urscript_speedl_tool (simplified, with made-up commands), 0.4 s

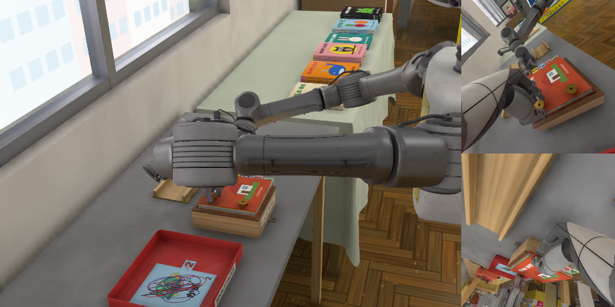R -52 748 1298, -33 -2 -94, 12 99 -6, 0, tips 18 44 132, 18 57 133, 7 48 68, -11 46 60. L -84 725 1145, 0 100 0, -27 0 -96, 16, tips 16 -34 134, 26 -65 135, 7 -68 135, -11 -47 60. Base. Camera 816, -3 47 88, 100 5 0

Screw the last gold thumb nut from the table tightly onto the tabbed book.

right: speedl(in_tool([0.000, 0.000, 0.000, 0.00, 0.00, 0.00]), a=5)
right: rq_move(255)
right: set_thumb([0.000, 0.000, 0.000])
right: set_index([0.000, 0.000, 0.000])
right: set_middle([0.000, 0.000, 0.000])
right: set_ring([0.000, 0.000, 0.000])
left: speedl(in_tool([0.001, 0.001, 0.009, 0.00, 0.00, 0.00]), a=5)
left: rq_move(253)
left: set_thumb([0.000, 0.000, 0.000])
left: set_index([-0.001, 0.003, -0.001])
left: set_middle([0.000, 0.000, 0.000])
left: set_ring([0.000, 0.000, 0.000])
set_base([0.000, 0.000, 0.000])
